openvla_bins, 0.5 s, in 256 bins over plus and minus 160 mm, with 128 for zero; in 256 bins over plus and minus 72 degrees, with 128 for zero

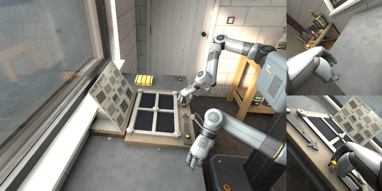R 285 59 1128, 0 83 56, -99 8 -11, 16, tips 17 31 123, 25 63 123, 6 65 124, -13 40 64. L 224 293 735, 0 82 57, 61 -46 65, 32, tips 16 -23 124, 26 -71 125, 6 -71 124, -13 -40 66. Base. Camera 718, -1 -82 -57

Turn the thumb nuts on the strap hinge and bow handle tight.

128 128 128 129 156 147 1 129 131 127 128 126 127 128 125 127 128 128 124 128 128 128 128 128 128 84 128 128 128 128 128 128 128 128 128 128 128 128 128 128 128
